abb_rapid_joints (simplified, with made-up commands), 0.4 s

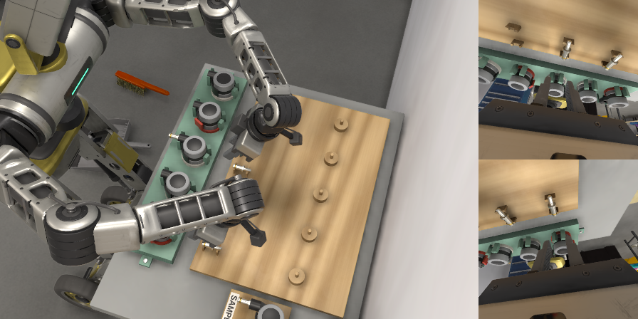R joints 112 28 -119 76 -47 100 -141, 432 -177 103, -48 0 -87, 2 -100 -1, 29. L joints 99 8 -99 59 125 -107 54, 437 32 98, -50 0 -86, 0 -100 0, 29. Torso joints 350. Base. Camera 676 -626 1174, -17 50 -85, 95 32 0
T_ROB_R: MoveAbsJ [112.3,27.9,-119.2,75.7,-47.5,100.5,-141.0], v10, fine, tool0;
T_ROB_R: g_MoveTo 28.9;
T_ROB_L: MoveAbsJ [98.7,7.6,-98.8,59.3,125.3,-106.7,53.9], v10, fine, tool0;
T_ROB_L: g_MoveTo 28.8;
Set_torso [349.5];
Set_base [0.0,0.0,0.0];

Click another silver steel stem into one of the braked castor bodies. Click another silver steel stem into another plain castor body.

T_ROB_R: MoveAbsJ [108.2,23.9,-120.3,67.0,-48.0,101.3,-144.6], v100, fine, tool0;
T_ROB_L: MoveAbsJ [96.7,4.4,-99.8,52.2,123.2,-107.1,49.6], v80, fine, tool0;
T_ROB_L: g_MoveTo 29.3;
Set_torso [348.3];
Set_base [0.2,0.0,0.0];
